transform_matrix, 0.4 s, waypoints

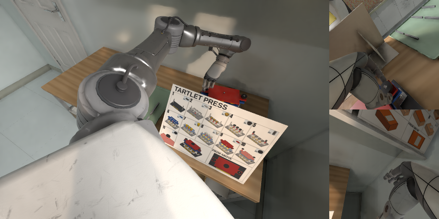R 573 -41 542, 0 0 -100, 100 0 0, 104, tips 9 -10 133, 25 112 135, 7 113 135, -11 113 131. L 595 414 117, -1 0 -100, 93 36 -1, 16, tips 15 -29 134, 16 -75 135, 7 -47 70, -11 -45 62. Base. Head 58 53. Camera 97 64 651, 32 51 -80, 84 -54 0
right matrix: -0.001 1.000 -0.003 0.573 1.000 0.001 0.000 -0.041 0.000 -0.003 -1.000 0.542; gripper: 0.104; thumb: 0.009 -0.010 0.133; index: 0.025 0.112 0.135; middle: 0.007 0.113 0.135; ring: -0.011 0.113 0.131
left matrix: -0.361 0.932 -0.006 0.595 0.932 0.361 0.000 0.414 0.003 -0.006 -1.000 0.117; gripper: 0.016; thumb: 0.015 -0.029 0.134; index: 0.016 -0.075 0.135; middle: 0.007 -0.047 0.070; ring: -0.011 -0.045 0.062
base: 0.000 0.000 0.000
head: 1.006 0.921

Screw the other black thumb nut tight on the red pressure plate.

right matrix: -0.001 1.000 -0.001 0.573 1.000 0.001 0.001 -0.041 0.001 -0.001 -1.000 0.542
left matrix: -0.362 0.932 -0.001 0.594 0.932 0.362 0.001 0.414 0.001 -0.001 -1.000 0.117; gripper: 0.021; thumb: 0.014 -0.024 0.134; index: 0.016 -0.077 0.135; middle: 0.007 -0.047 0.078; ring: -0.011 -0.044 0.071
